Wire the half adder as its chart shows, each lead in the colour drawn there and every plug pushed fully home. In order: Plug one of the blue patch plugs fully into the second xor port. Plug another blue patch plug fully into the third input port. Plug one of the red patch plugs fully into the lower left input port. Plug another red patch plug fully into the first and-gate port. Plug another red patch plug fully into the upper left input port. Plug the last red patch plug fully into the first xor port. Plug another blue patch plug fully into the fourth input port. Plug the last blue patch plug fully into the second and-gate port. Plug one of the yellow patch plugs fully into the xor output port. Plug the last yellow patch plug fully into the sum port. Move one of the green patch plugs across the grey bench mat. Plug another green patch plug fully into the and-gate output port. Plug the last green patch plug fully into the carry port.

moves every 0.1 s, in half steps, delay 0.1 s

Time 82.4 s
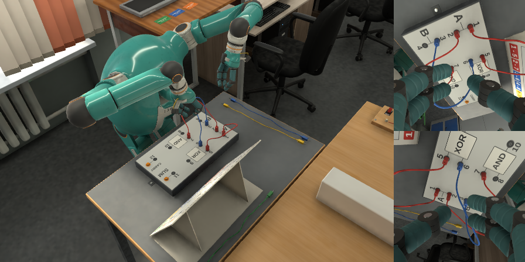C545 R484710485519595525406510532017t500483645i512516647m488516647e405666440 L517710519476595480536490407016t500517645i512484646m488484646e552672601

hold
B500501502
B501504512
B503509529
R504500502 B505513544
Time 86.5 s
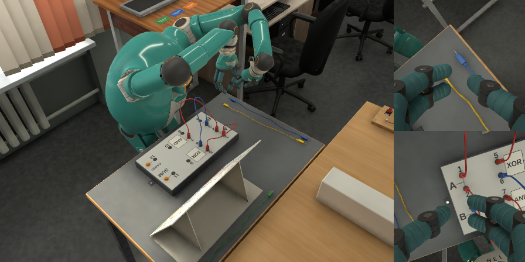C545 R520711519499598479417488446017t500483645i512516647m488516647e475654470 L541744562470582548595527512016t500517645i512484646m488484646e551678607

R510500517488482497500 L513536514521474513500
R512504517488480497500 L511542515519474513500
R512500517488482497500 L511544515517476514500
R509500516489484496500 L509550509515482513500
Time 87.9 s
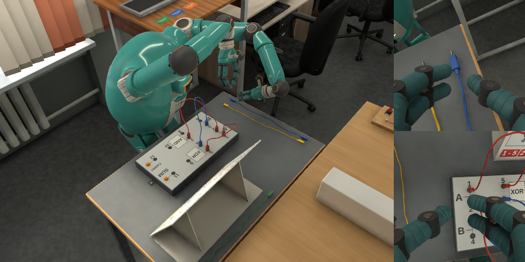C545 R524711526511593464431481430017t500483645i512516647m488516647e481652481 L543765566443562554582536545016t500517645i512484646m488484646e553697599

R499500498 L501498497
L501498497
L499500498
hold
hold
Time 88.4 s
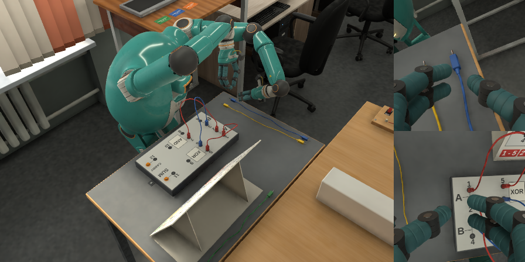C545 R524711525511593464431481430017t500483645i512516647m488516647e481652480 L543765565443562554582536545016t500517645i512484646m488484646e553697598

L487504510500498500500
L474508520
L467512528502496499500
L463516530503494501500
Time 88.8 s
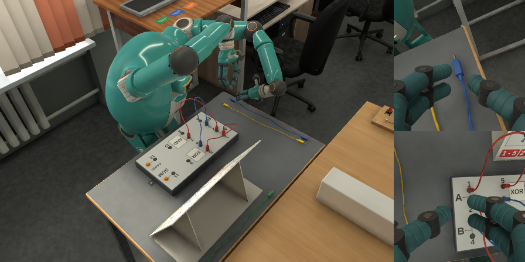C545 R524711525511593464431481430017t500483645i512516647m488516647e481652480 L540766568442562553581536546016t500517645i512484646m488484646e554697601

L469522525
L479526516500498500500
L490526507
L496520502
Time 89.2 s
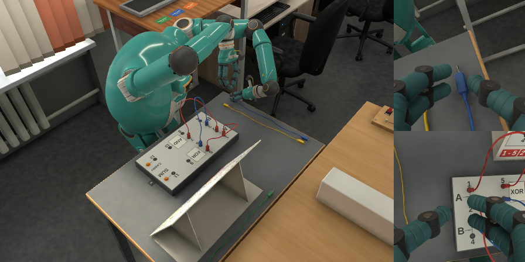C545 R524711525511593464431481430017t500483645i512516647m488516647e481652480 L533771573441561552580535549016t500517645i512484646m488484646e555697606

L500510500
L500504500
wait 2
Lt500496500i500504500m500505500
L499502498
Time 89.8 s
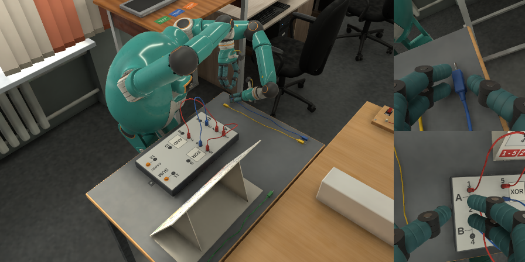C545 R524711525511593464431481430017t500483645i512516647m488516647e481652480 L533773573441561552580535549016t500517645i512484646m488484646e555699606

L499504498t500496500i500505500m500505500
L500504500t500496500i500505500m500505500
L500504500t500496500i500505500m500505500
L500504500t500501500i500505500m500500499
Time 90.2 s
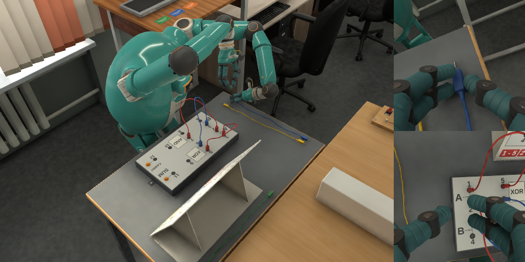C545 R524711525511593464431481430017t500483645i512516647m488516647e481652480 L533773573441561552580535549007t500513645i512489646m488488647e555699606

Li500505500m500500499
Lt500496499i500503499m500506498
Lt500484493i500510494m500515494
L500500500t500475487i500517490m500523490
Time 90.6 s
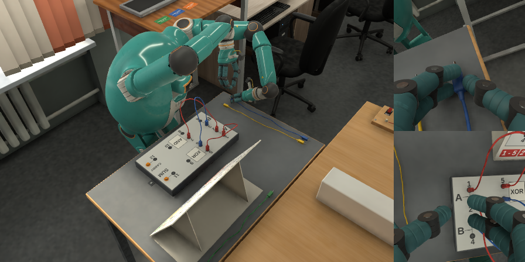C545 R524711525511593464431481430017t500483645i512516647m488516647e481652480 L533773573441561553580535549004t500512645i512494646m488488647e555699606

L500496500t500474484i500518490m500526487
L500488500i500513493
L496464502t500482490i500507496m500524488
L494438505497500499500t500488495i500502499m500520492
